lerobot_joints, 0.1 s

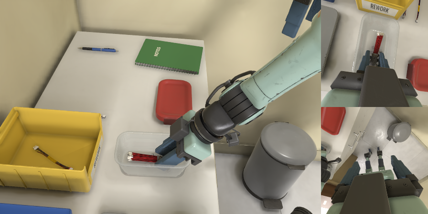R joints -44 16 -16 87 -18 81 31, 341 -61 257, 0 0 -100, 0 -100 0, 94. L joints -37 28 -45 124 -95 24 133, 384 296 27, 40 43 -81, 74 -68 0, 28. Torso joints 284. Camera 144 543 532, 51 -49 -71, -66 -75 4
{"right_j1.pos": -44.2, "right_j2.pos": 15.8, "right_j3.pos": -15.8, "right_j4.pos": 86.6, "right_j5.pos": -17.5, "right_j6.pos": 80.9, "right_j7.pos": 30.6, "right_grip.pos": 100, "left_j1.pos": -36.6, "left_j2.pos": 28.1, "left_j3.pos": -44.5, "left_j4.pos": 123.9, "left_j5.pos": -95.3, "left_j6.pos": 23.9, "left_j7.pos": 133.0, "left_grip.pos": 29, "t1.pos": 283.6}

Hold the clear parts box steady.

{"right_j1.pos": -44.2, "right_j2.pos": 15.8, "right_j3.pos": -15.8, "right_j4.pos": 86.6, "right_j5.pos": -17.5, "right_j6.pos": 80.9, "right_j7.pos": 30.6, "right_grip.pos": 100, "left_j1.pos": -37.1, "left_j2.pos": 27.2, "left_j3.pos": -44.7, "left_j4.pos": 123.9, "left_j5.pos": -93.6, "left_j6.pos": 24.4, "left_j7.pos": 130.9, "left_grip.pos": 30, "t1.pos": 283.6}
